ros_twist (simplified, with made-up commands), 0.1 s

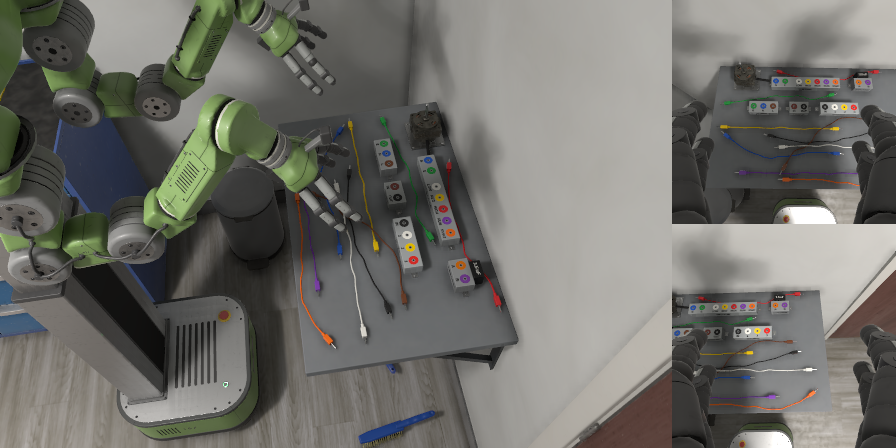R 583 -186 452, 65 0 -76, 0 -100 0, 126, tips 18 -74 147, 18 74 147, -18 74 147, -18 -74 147. L 583 163 451, 64 0 -77, 0 -100 0, 126, tips 18 74 147, 18 -74 147, -18 -74 147, -18 74 147. Base. Camera 535 -804 1246, 3 56 -82, 99 -13 -6

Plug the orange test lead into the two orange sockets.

right_twist: {linear: {x: -0.022, y: -0.007, z: 0.008}, angular: {x: 0.00, y: 0.00, z: 0.00}}
right_gripper: {position: 0.126}
right_thumb: {thumb_x: 0.000, thumb_y: 0.000, thumb_z: 0.000}
right_index: {index_x: 0.000, index_y: 0.000, index_z: 0.000}
right_middle: {middle_x: 0.000, middle_y: 0.000, middle_z: 0.000}
right_ring: {ring_x: 0.000, ring_y: 0.000, ring_z: 0.000}
left_twist: {linear: {x: -0.022, y: -0.007, z: 0.010}, angular: {x: 0.00, y: 0.00, z: 0.00}}
left_gripper: {position: 0.126}
left_thumb: {thumb_x: 0.000, thumb_y: 0.000, thumb_z: 0.000}
left_index: {index_x: 0.000, index_y: 0.000, index_z: 0.000}
left_middle: {middle_x: 0.000, middle_y: 0.000, middle_z: 0.000}
left_ring: {ring_x: 0.000, ring_y: 0.000, ring_z: 0.000}
cmd_vel: {linear: {x: 0.120, y: 0.110}, angular: {z: 0.01}}
